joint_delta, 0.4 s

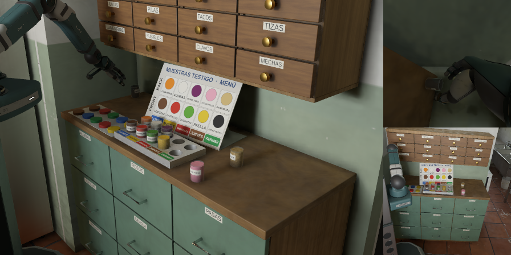R joints -80 53 88 -18 -50, 205 704 949, 53 36 -77, -46 88 9, 53, tips 15 13 124, 21 81 125, 4 81 125. Torso joints 707. Base. Camera 1117 -1047 1500, -28 88 -38, 95 30 0

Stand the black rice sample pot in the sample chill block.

R507596353510361499t500500500i500500499m500500500 B500500500
